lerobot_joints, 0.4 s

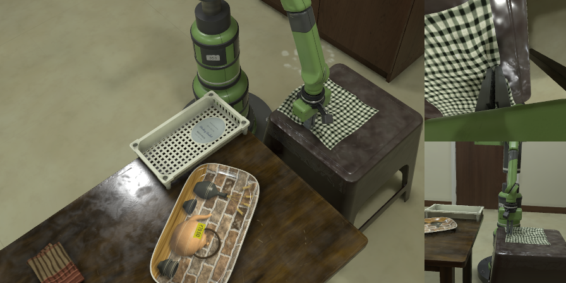R joints -1 110 46 -6 27 -7, 434 6 468, 0 0 -100, 1 -100 0, 4. Camera 1000 -684 1648, -50 30 -81, 62 78 -9
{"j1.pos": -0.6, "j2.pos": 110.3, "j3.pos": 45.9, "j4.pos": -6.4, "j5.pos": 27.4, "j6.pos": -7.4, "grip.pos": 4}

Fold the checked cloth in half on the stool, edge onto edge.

{"j1.pos": -1.3, "j2.pos": 108.3, "j3.pos": 49.2, "j4.pos": -5.7, "j5.pos": 26.0, "j6.pos": -6.6, "grip.pos": 4}
